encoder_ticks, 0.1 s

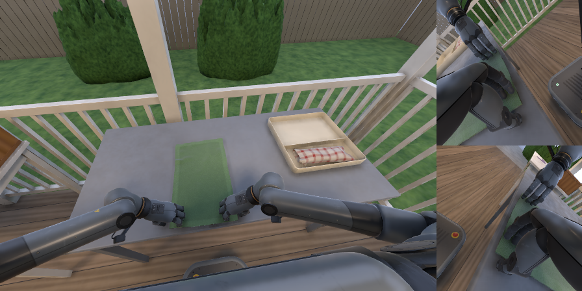R joints 8 64 -56 131 60 -44 -34, 310 -100 817, 0 2 -100, 2 100 2, 39, tips 17 18 124, 26 74 124, 6 74 124, -15 75 121. L joints 14 73 -59 131 75 -39 -46, 317 145 817, 0 -2 -100, 3 100 -2, 39, tips 17 -18 124, 26 -74 124, 6 -74 124, -15 -75 121. Torso joints 726. Base. Head -8 50. Camera 125 -11 1477, 64 -9 -77, -14 -99 0
2141,2775,1410,3544,2728,1546,1657,39,17,18,124,26,74,124,6,74,124,-15,75,121,2208,2882,1379,3533,2899,1603,1524,39,17,-18,124,26,-74,124,6,-74,124,-15,-75,121,726,0,0,2048,1956,2617

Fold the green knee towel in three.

2142,2770,1407,3538,2726,1544,1656,34,17,22,124,26,71,125,6,71,125,-15,71,121,2210,2877,1376,3527,2900,1600,1523,34,17,-23,123,26,-71,125,6,-71,125,-15,-71,121,725,0,0,2048,1956,2617
